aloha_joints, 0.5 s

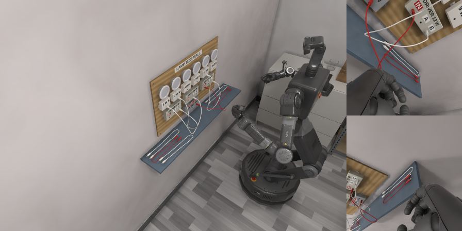R joints -28 35 23 130 99 -51 47, 314 -206 1011, 8 100 -6, 94 -9 -33, 9, tips 18 30 107, 18 64 108, 7 43 74, -10 41 66, -22 39 60. L joints -27 37 21 130 100 -49 48, 318 202 1018, 6 -100 -5, -94 -8 32, 0, tips 17 -37 106, 19 -57 108, 6 -43 74, -10 -40 66, -22 -39 59. Torso joints 337. Base. Camera -178 1490 2149, 50 -54 -68, -77 -64 -5
[-0.474, 0.651, 0.364, 2.270, 1.737, -0.857, 0.841, 0.00, 0.017, -0.037, 0.106, 0.019, -0.057, 0.108, 0.006, -0.043, 0.074, -0.010, -0.040, 0.066, -0.022, -0.039, 0.059, -0.489, 0.603, 0.393, 2.265, 1.726, -0.894, 0.822, 0.09, 0.018, 0.030, 0.107, 0.018, 0.064, 0.108, 0.007, 0.043, 0.074, -0.010, 0.041, 0.066, -0.022, 0.039, 0.060, 0.337, 0.000, 0.000, 0.000]

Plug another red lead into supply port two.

[-0.299, 0.738, 0.156, 2.279, 1.486, -0.815, 1.009, 0.10, 0.018, -0.029, 0.108, 0.018, -0.064, 0.108, 0.007, -0.044, 0.074, -0.010, -0.040, 0.067, -0.021, -0.039, 0.059, -0.487, 0.604, 0.392, 2.263, 1.726, -0.894, 0.823, 0.09, 0.018, 0.030, 0.106, 0.018, 0.064, 0.108, 0.007, 0.043, 0.073, -0.010, 0.041, 0.065, -0.021, 0.039, 0.059, 0.337, 0.000, 0.000, 0.000]
